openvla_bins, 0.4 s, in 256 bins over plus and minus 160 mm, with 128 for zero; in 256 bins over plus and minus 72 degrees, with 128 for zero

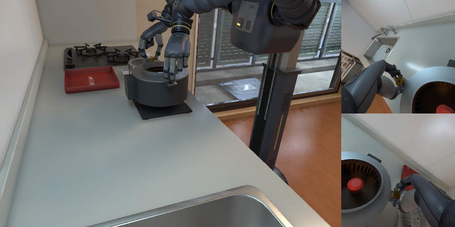R -76 -225 1048, -2 88 47, -99 6 -15, 18, tips 15 30 124, 23 65 125, 6 63 124, -10 43 56, -22 42 51. L 3 -119 852, -2 88 48, 19 -46 86, 18, tips 14 -31 124, 24 -65 125, 6 -63 124, -10 -43 56, -22 -42 51. Base. Camera 454, 2 -88 -47

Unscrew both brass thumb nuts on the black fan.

128 128 128 130 64 93 9 128 128 128 128 128 128 128 128 128 128 128 128 128 128 128 128 128 128 129 64 94 9 128 129 128 128 128 128 128 127 129 128 128 128 128 128 128 128 128 128
